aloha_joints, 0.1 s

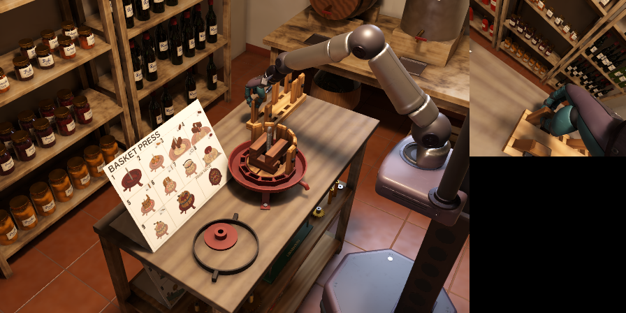R joints -17 43 -23 83 39 22 -29, 696 37 110, 0 0 -100, 100 3 0, 9, tips 15 35 124, 24 58 125, 6 59 125, -10 40 59, -21 39 54. Torso joints 696. Base. Camera -141 1279 1119, 46 -61 -65, -80 -60 0
[-0.301, 0.759, -0.410, 1.446, 0.686, 0.392, -0.506, 0.09, 0.015, 0.035, 0.124, 0.024, 0.058, 0.125, 0.006, 0.059, 0.125, -0.010, 0.040, 0.059, -0.021, 0.039, 0.054, 0.696, 0.000, 0.000, 0.000]

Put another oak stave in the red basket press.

[-0.321, 0.736, -0.442, 1.435, 0.669, 0.432, -0.482, 0.00, 0.017, 0.052, 0.118, 0.022, 0.050, 0.122, 0.005, 0.051, 0.121, -0.010, 0.041, 0.057, -0.021, 0.040, 0.053, 0.696, 0.000, 0.000, 0.000]
